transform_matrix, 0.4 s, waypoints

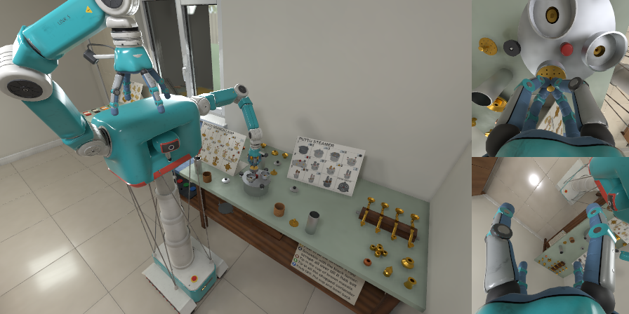R 365 -209 787, 0 0 -100, 0 100 0, 126, tips 0 -73 123, 72 0 123, 0 72 123, -72 0 123. L 263 490 163, 1 0 -100, 62 -78 0, 6, tips 0 10 122, 9 0 123, 0 -9 123, -10 0 123. Base. Camera 873 -485 970, -51 66 -55, 79 61 0
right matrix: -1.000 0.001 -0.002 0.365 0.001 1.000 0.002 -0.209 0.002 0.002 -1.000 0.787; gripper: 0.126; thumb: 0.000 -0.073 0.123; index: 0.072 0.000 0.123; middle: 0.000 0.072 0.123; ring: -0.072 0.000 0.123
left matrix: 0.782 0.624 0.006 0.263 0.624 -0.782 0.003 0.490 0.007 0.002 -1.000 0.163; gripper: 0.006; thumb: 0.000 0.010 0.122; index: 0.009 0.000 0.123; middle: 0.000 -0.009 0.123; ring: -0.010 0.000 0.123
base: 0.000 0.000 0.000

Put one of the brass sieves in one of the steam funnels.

right matrix: -1.000 0.001 -0.001 0.365 0.001 1.000 0.002 -0.209 0.001 0.002 -1.000 0.787
left matrix: 0.782 0.623 0.006 0.263 0.623 -0.782 0.003 0.490 0.007 0.002 -1.000 0.151; gripper: 0.000; thumb: -0.001 -0.014 0.104; index: -0.025 0.001 0.094; middle: -0.002 0.025 0.092; ring: 0.026 0.001 0.090
